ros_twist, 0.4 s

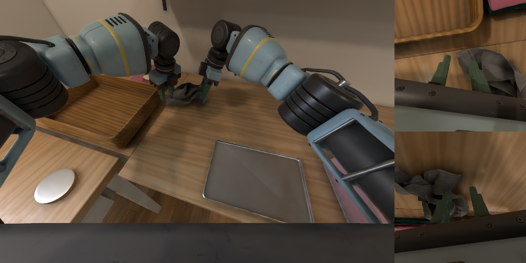R 669 -21 67, -2 32 -95, -100 -8 0, 35. L 661 127 61, 12 15 -98, 78 -63 0, 36. Base. Head 0 52. Camera 203 0 401, 62 0 -79, 0 -100 0

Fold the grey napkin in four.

right_twist: {linear: {x: 0.001, y: 0.001, z: -0.009}, angular: {x: -0.03, y: 0.00, z: 0.01}}
right_gripper: {position: 0.035}
left_twist: {linear: {x: 0.000, y: 0.002, z: -0.007}, angular: {x: -0.02, y: 0.01, z: -0.01}}
left_gripper: {position: 0.036}
cmd_vel: {linear: {x: 0.000, y: 0.000}, angular: {z: 0.000}}
head: {pan: 0.00, tilt: 0.00}
